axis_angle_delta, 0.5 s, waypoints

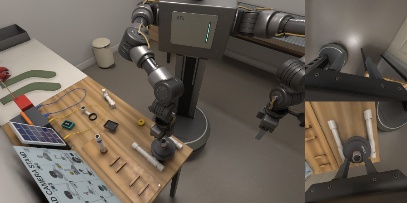R 603 -12 884, 0 0 -100, -91 41 0, 42. L 480 374 944, 0 0 -100, 95 -31 0, 60. Base. Camera 1012 90 1587, -64 -23 -73, -31 95 -2

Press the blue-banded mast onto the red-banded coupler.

right position: 2.5 -8.1 5.4; rotation: -0.27 -0.19 0.94 0.5; gripper: 4.5
left position: 0.0 0.0 0.0
base: 0.0 0.0 0.0
